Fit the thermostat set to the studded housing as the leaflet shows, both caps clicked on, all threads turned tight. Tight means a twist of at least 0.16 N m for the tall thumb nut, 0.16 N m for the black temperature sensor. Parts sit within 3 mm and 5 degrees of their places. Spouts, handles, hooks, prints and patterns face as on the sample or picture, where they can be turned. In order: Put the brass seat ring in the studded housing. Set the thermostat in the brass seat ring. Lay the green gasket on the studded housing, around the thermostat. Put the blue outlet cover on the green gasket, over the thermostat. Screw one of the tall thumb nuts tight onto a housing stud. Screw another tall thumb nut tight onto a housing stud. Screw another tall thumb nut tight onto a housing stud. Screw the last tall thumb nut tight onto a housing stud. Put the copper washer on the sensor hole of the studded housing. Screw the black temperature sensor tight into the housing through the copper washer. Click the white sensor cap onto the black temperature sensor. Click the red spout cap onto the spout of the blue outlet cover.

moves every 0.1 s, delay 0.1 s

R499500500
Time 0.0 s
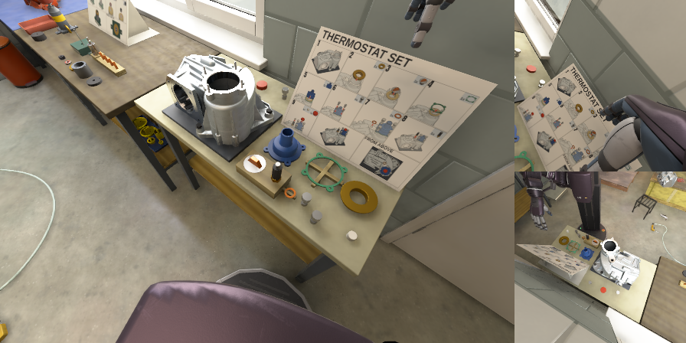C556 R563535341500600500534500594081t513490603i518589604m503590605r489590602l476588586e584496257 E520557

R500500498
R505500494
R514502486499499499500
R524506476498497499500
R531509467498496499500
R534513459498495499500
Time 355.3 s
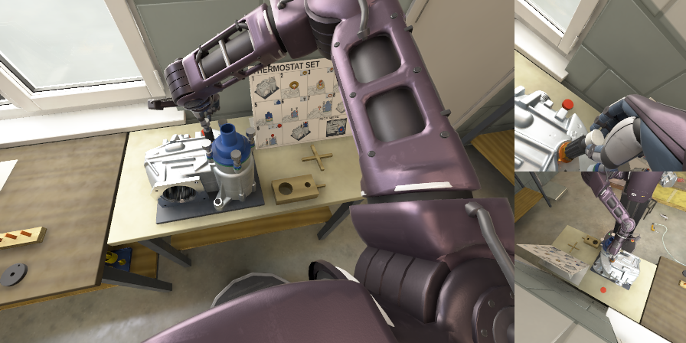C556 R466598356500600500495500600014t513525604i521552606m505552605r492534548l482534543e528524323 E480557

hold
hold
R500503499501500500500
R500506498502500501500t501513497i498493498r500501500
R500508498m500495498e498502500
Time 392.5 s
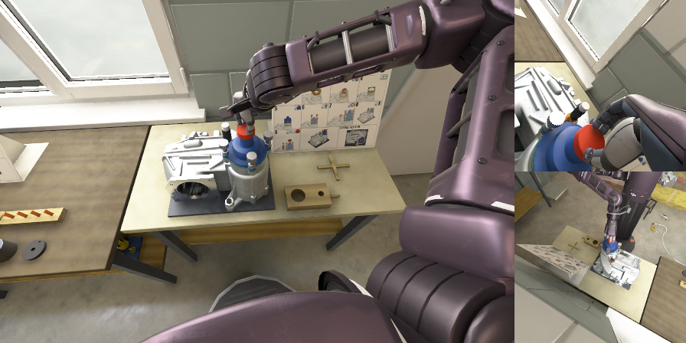C555 R494586342499600501459499591026t512520604i520558605m505559605r491534556l482533550e570523314 E485556

Rt501503500r500500499l500500499
R500513500498500499500t501508499i500498500m500497500r500500498l500500498
Rt501509498i500497500r500500497
Rt501510498l501500498
Rt501509498r500500498l501500498
Rr500500498
R500511500i500498500r500500498l500500498
R500508500t501508499r500500498l500500498
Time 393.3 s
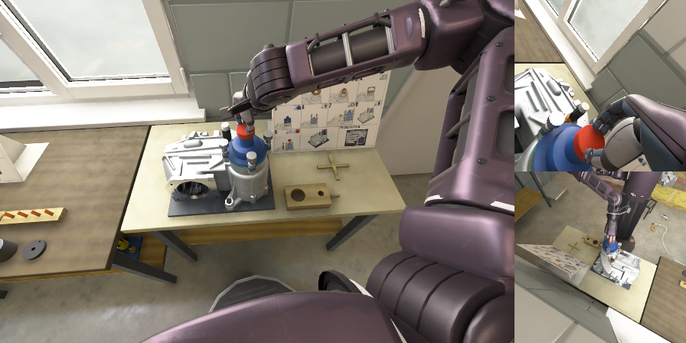C555 R494586342499600502459498591026t512520604i520559605m505559604r492534552l482533547e570524314 E485556

R500504500r500500498
R499500500r500500498l500501498
R499499501t501506499i500499500m500501500l500500499
R499499501t500497500i500504501m500507501r500500501l500500501
Rt500486501i500512501m500513501r500501504l500500503
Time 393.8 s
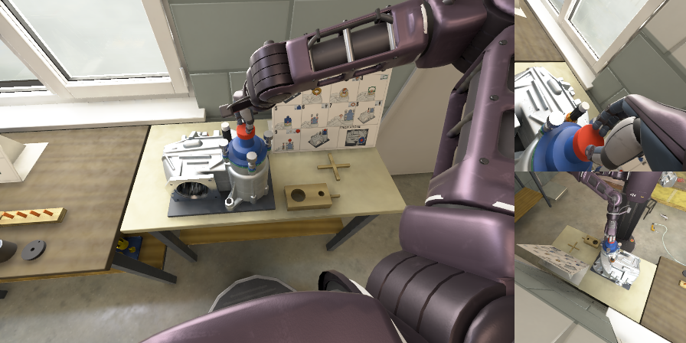C555 R495585341500600500459500591020t513525604i520558605m505557605r492534549l482534545e570523313 E485556

Rt500482500i500513500m500514500r500500505l500499503
Rt500486500m500509500l500500501
Rt500493500l500500501
Rt500498500r500500502l500500501
hold
Rr500500501l501500502
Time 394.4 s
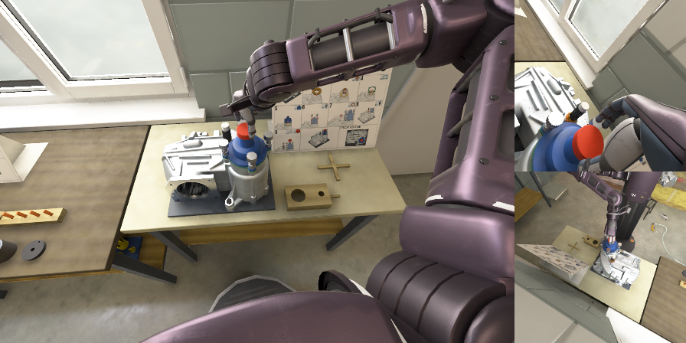C555 R495585341500600500459500591052t513506605i520571605m505572605r492534555l482533548e570523313 E485556

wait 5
R499501499
R499505499
R499507499
R499508500
R499506500
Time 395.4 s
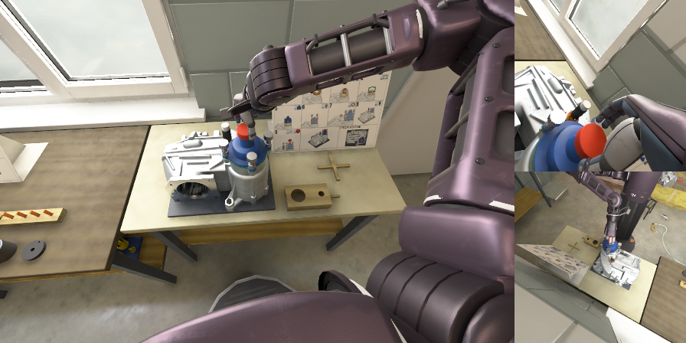C555 R495587341500600500459500591052t513507604i520572605m505572605r492534556l482533550e570524313 E485556

hold
hold
hold
Rt500505500i500494500m500495500
hold
Rt500505500m500495500
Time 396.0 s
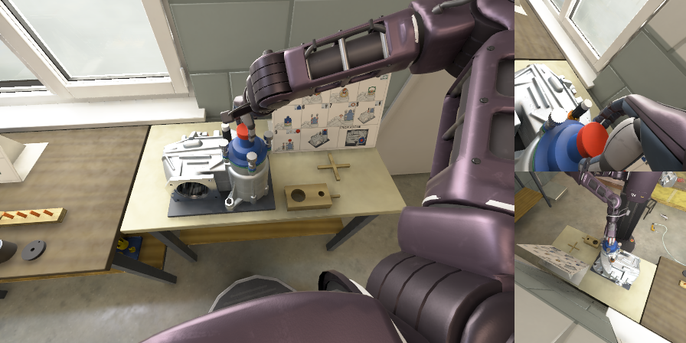C555 R495589341500600500459500591048t513509605i520569605m505569605r492534556l482533550e569525314 E485556

Rt500504500i500495500m500495500
Rt500501500i500499500m500499500
Rt500506499i500497500m500498499r500500499
Rt500512498i499495499m500496498r500500497l500500498
Rt501515498i499493499m500494498
hold
Rt501515498i499492499m500492499r500500498l500500498
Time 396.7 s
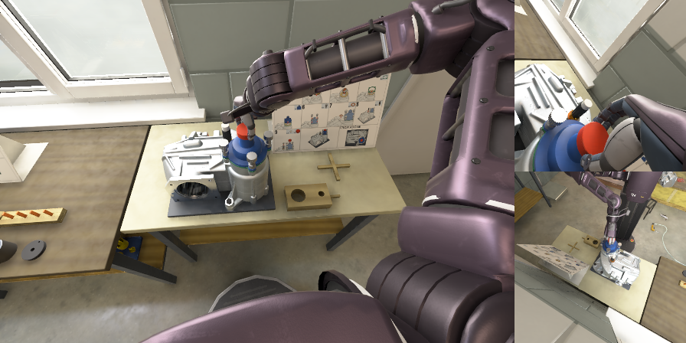C555 R495589341500600500459500591040t513513604i520565605m505565605r492534553l482533548e569525314 E485556

Rr500500498
R499498499r500500498l501500498
R499497499
R499496499r500500498l500501498
hold
R499496499
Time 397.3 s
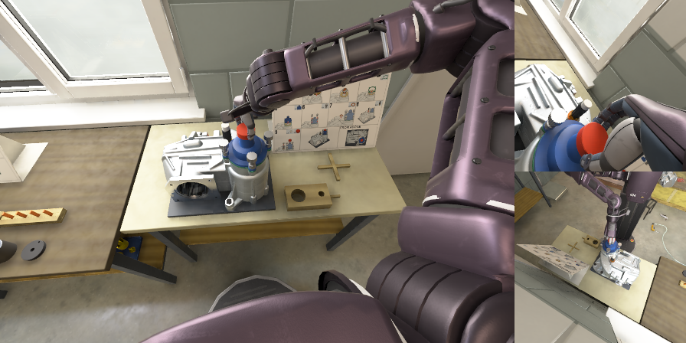C555 R495588341500600500459500591039t513512604i520564605m505564605r492533550l482534545e569525313 E485556

Rt501516497r500501498l500500498
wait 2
R499498499t500508499i500496500m500497499e500496499
R499499499t500500501i500500499m500499500r500499501l500500501
Rt500498500i500502500m500502500
Rt500496500i500504500m500504500
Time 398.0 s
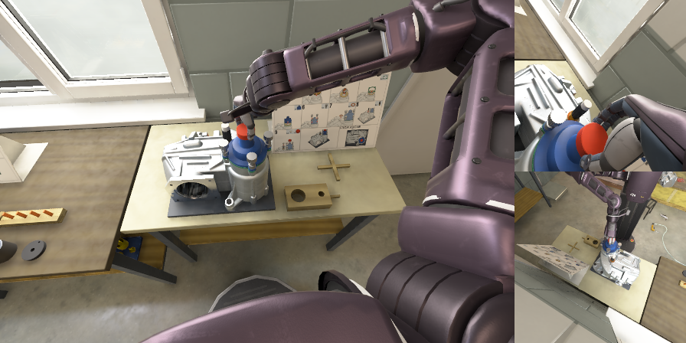C555 R494589341500600500459500591041t513511605i520564605m505564605r492534548l482534543e569524313 E485556

R500500498t500494499i500508500m500509499r500500502l500500501
R500500498m500507500r500500503
R500495499t500498500i500504500l500499504
R500489499r499501504
R503480497
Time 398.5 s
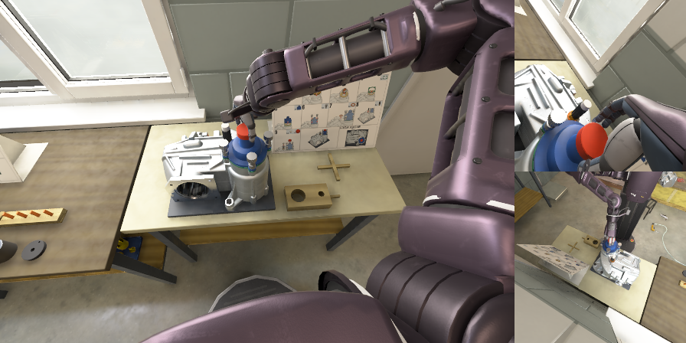C555 R495588341500600500459500591055t513505604i520572605m506573605r492533551l482534545e569524313 E485556

R508472494t500498500i500503500m500503500r500501503
R518467489r500500502l501500501
R527467485l501500501
R529469485l500500501e532492474
R525473487l500500501e527493476
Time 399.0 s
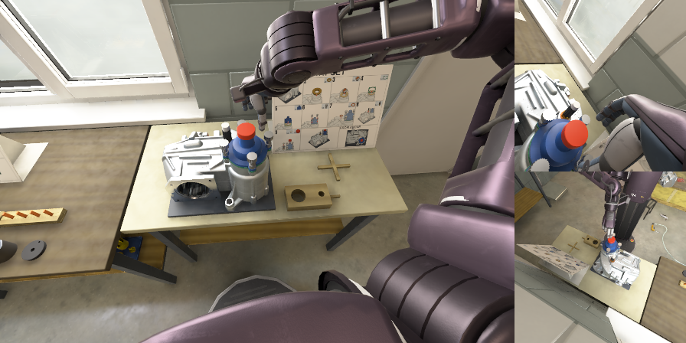C555 R502574338500600500459500591059t513504604i520575605m506576605r492534555l482533549e578519306 E485556

R517480490l500500501e519497483
R510488493
R505494497
hold
hold
